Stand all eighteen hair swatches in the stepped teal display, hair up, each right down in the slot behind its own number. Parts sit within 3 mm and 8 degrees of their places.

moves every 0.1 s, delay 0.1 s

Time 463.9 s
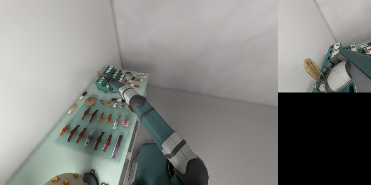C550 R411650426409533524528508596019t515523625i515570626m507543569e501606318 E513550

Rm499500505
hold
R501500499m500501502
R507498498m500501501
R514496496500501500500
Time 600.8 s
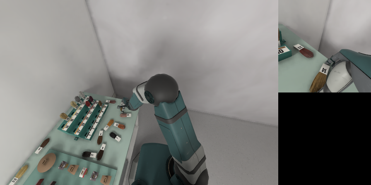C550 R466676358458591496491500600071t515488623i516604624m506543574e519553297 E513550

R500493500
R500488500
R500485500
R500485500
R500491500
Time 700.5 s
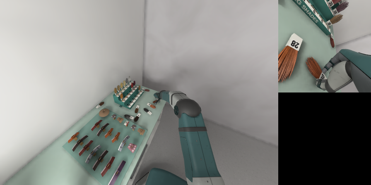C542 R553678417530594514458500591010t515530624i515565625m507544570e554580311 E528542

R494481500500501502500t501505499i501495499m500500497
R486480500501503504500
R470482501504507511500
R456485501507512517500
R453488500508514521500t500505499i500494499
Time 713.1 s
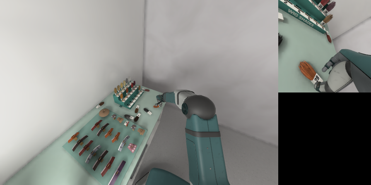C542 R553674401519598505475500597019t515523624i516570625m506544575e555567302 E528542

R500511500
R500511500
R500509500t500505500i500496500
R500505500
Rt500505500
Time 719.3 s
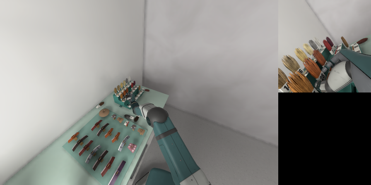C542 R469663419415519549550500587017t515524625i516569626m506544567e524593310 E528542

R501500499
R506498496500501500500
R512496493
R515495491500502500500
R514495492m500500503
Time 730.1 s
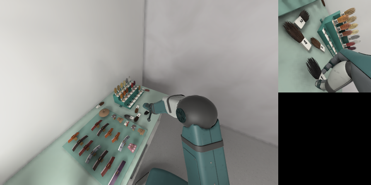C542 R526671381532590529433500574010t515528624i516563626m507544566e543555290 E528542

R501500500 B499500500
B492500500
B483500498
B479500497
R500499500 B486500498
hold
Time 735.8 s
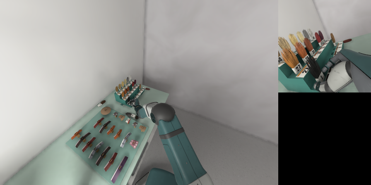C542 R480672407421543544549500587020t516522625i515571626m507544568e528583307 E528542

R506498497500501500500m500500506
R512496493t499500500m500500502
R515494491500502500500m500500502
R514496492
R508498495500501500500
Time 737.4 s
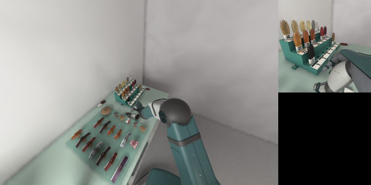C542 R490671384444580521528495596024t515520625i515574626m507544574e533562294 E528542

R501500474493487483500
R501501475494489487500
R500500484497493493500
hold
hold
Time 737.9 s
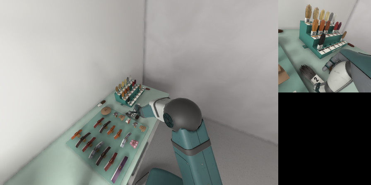C542 R491672372462592504508499600024t515520625i515574626m507544574e533557289 E528542

R500500500499500500500
R500500500
hold
hold
hold
R500504500
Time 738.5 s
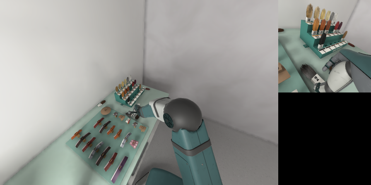C542 R491672372462592503508500600024t515520625i515574626m507544574e533557289 E528542

R500508500
R500511500
R500512500500499499500
R500511500
R500509500t500507500i500492500
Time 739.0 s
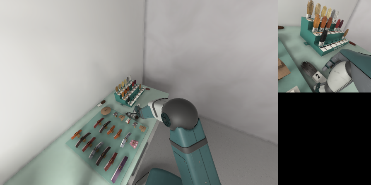C542 R491677372463593503507500600024t515520625i515574626m507544574e532560292 E528542

R500505500
Rt500507499i500492499
Rt500506499i500492499
Ri500493500
Rt500501500i500497499
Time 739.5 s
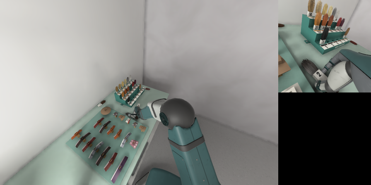C542 R491679372463593503507500600013t515526624i515564626m507544574e532561293 E528542

R500500500m500500498
R500495499m500500497
R502489500
R510487502500502500500t500504499m500500498
R522490505500505501500
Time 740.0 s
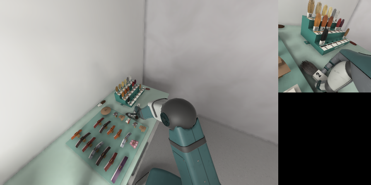C542 R492676372463593503508500600013t515526625i515564625m507544572e533558291 E528542

R535494508500507500500
R546498511500509500500
R551500512500510500500
R553500512500510500500
R553499512500510500500
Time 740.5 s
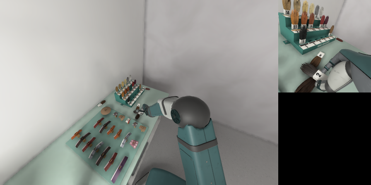C542 R513674377463593508523500597012t515527624i515564625m507544571e543556291 E528542

R551501512500510500500
R537506509500507500500
R521511505500503499500
R509512502499497496500
R503509501498493493500
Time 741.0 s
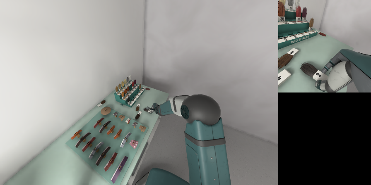C542 R531677382465593512534500594012t515527624i515564625m507544571e549559295 E528542

R500504501498487489500
R498501501497483485500
R498500501497481484500
R497499501499480485500
R497499501500480485500
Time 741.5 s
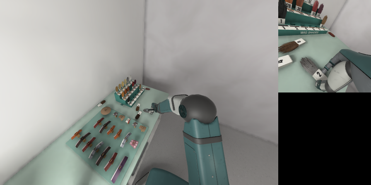C542 R532679382486599501506500600012t515527624i515564625m507544571e547560296 E528542

R497500500501480486500
R497500499502480486500
R497500499503479486500
R497500499504480486500
R497500498506480486500
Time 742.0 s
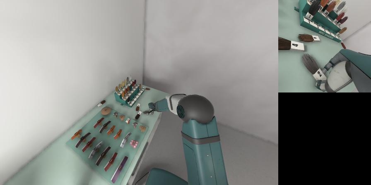C542 R531679382513599504468500595012t515527624i515564625m507544571e546560296 E528542

R497500498507480486500
R498501497508481486500
R498502497509482487500
R498502497510483487500
R499501497512484487500
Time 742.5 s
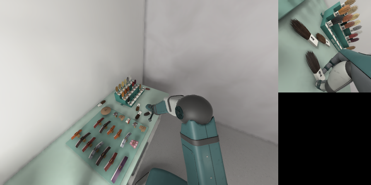C542 R531679381533591527437500577012t515527624i515564625m507544571e544559295 E528542

R499502497513485488500
R499502497512488489500
R500502497510491491500t500501500
R500501498506495495500i500499500
Rt500499500i500501500
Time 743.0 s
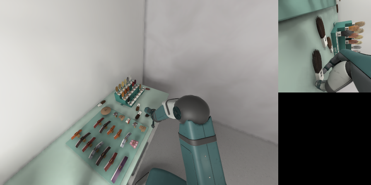C542 R531679381540575553421500561012t515527624i515564625m507544571e543560295 E528542

Rt500497500i500504500
Rt500495500i500506500
Rt500495500i500507500m500500502
Rt500497500
hold
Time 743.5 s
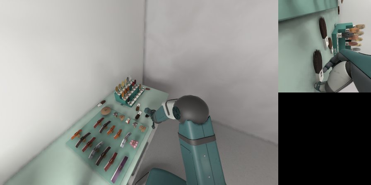C542 R531679381540574553420500561020t515522624i515571625m507544572e543560296 E528542

Rm499500502
R499499500497502503500
R498498500494505506500
R498498499492507508500
R498498499491509509500
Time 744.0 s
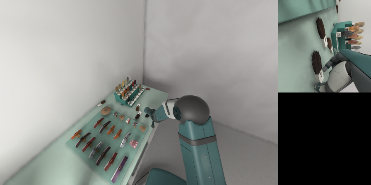C542 R530679381539580547424499565022t515521624i515572625m506544574e543559295 E528542

R497499499491509509500
R497499499491509509500
R497499499492509508500
R498498500493508506500
R499499500496504503500
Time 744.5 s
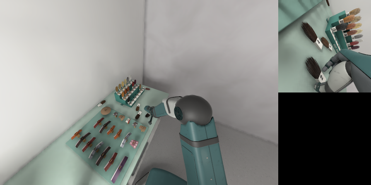C542 R529679379531591527436499577022t515521624i515572625m506544574e543558294 E528542

hold
R500500500500500500500
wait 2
R500500499502497498500
R500501497504494496500
R500501497505493495500
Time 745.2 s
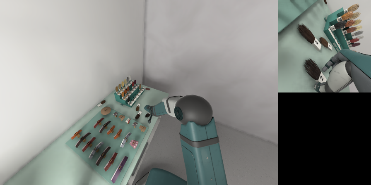C542 R528678379532591527436500576022t515521624i515572625m506544574e543558294 E528542

R500502497505493495500
R500501499503496496500
hold
R500501500500500500500
Rt501505500i500496500
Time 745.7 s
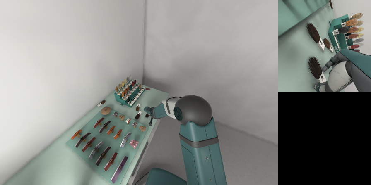C542 R528679379535587535430500571022t515521624i515572625m506544574e543558294 E528542

hold
Rt501505500i500495500
Rt501504500i500495500
Rt500504500i500495500
Rt500504500i500495500
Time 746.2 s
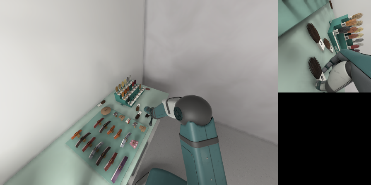C542 R528679379535587535430500571013t515527624i515567626m506544574e543558294 E528542

Rt500504500i500494500
Rt500504500i500494500
Rt501502500i501496499
Rt501506498i501493497m500500498
Rt502510497i502489496m500500497
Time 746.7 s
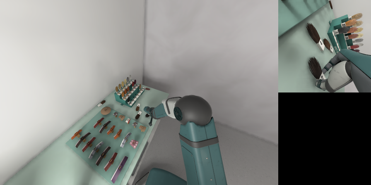C542 R528679379535587535430500571010t514529625i515564626m506544574e543558294 E528542

Rm500500497
R500499500t502511497m500500497
R500493500m500500497
R500486500t501509498i501492498m500500497
R501483500t500505499i500495499m500500497
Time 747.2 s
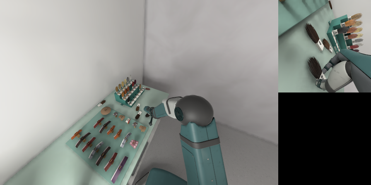C542 R528676379535587534430500571009t515529624i516563625m506544569e543557292 E528542

R501484500t500504499i500496499m500500497
R500490500
hold
R500499500
hold
B501500500
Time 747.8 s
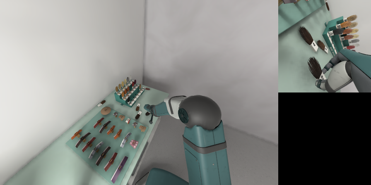C542 R528671378535587534430500571010t515529624i515564625m506544566e544554289 E528542

B508500499
B519500497
B523500497
B517500498
hold
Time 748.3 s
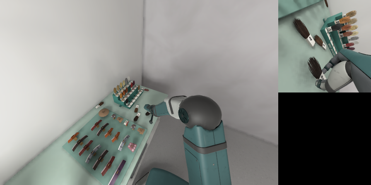C542 R528672378535587534430500571010t515529624i515564625m506544566e544554289 E528542

hold
hold
hold
R498500501500501501500
R489497506500504506500
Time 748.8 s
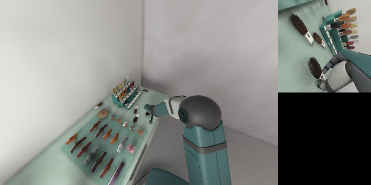C542 R528671378535587534430500571010t515529624i515564625m506544566e544554289 E528542

R480495511500508512500
R476495514500512517500
R476495514501515520500t500506499i501495499m500500501
R477495513500516522500i501494499m501500500
R478495512500516523500t500508498i501493498m500500499
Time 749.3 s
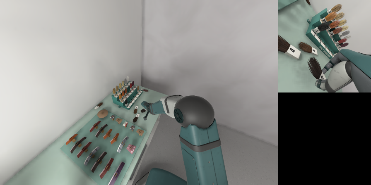C542 R517669385516594529448482584010t515529624i515564625m506544566e540557291 E528542

R479495512500516524500t500508498i501491498m500501498
R481497511499516524500t501509497m500501498
R482497511499515524500t501510497i501490497m500501498
R482497510499515524500
R482497510499514525500m500500499
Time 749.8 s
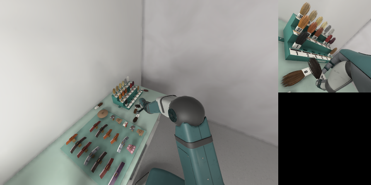C542 R505667391482594528487469594010t515530624i515564625m507545564e538561295 E528542

R482497510499514525500i502490497
R482499510498513526500
R482499511498513526500
R482499513497512526500
R481499514497511526500
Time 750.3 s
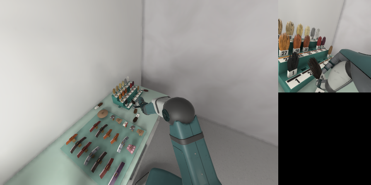C542 R494666397448578534525476594010t514529624i516563625m507545563e534567299 E528542

R480500515497510525500
R480502517497509524500
R481502519497508522500
R483501518498506518500
R489500510499503510500t502509498i501492498
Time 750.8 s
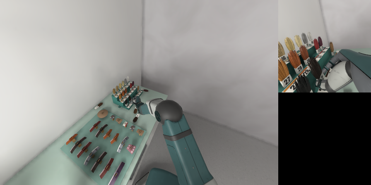C542 R482665407425552541547497588010t514529624i516563625m507545563e529576304 E528542

R497500503t501507498i500493498
Rt501504499i500496499
Rm500499502
R500500500
R500502501m500499503
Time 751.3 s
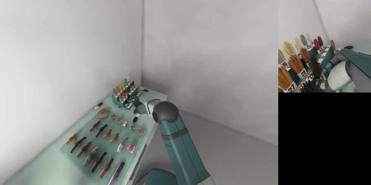C542 R480665409423548542549500587010t515529624i515564625m507544564e529577305 E528542

R501505501
R501507501
R501508500
R501508500
R501506500
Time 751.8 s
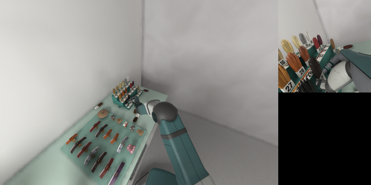C542 R481668409423548543549500587010t515529624i515564625m507544566e528580306 E528542

R500503500
hold
hold
hold
hold
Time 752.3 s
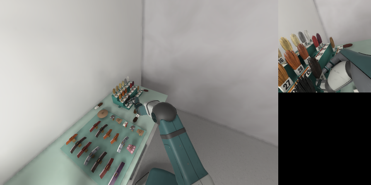C542 R481670409423548543549500587010t515529624i515564625m507544566e528581307 E528542

R500503500
R500505500
R501506500
R501505500t500503499i501496499
R500503500t500501500i500499500
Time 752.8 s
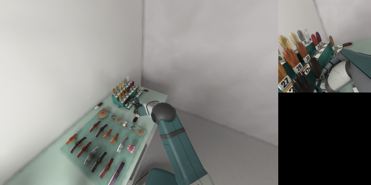C542 R481672409423548543549500587010t515529624i515564625m507544566e528582307 E528542

Rt500499500i500501500
Rt500497500i500504500
Rt500496500i500504500
hold
Ri500503500m500500503
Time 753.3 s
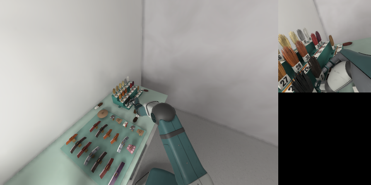C542 R481672409423548543549500587016t515525624i515568626m507544566e528583307 E528542

Rm500500505
R502499499m500500506
R507498496500501500500
R512496493
R514495492500502500500m500500502
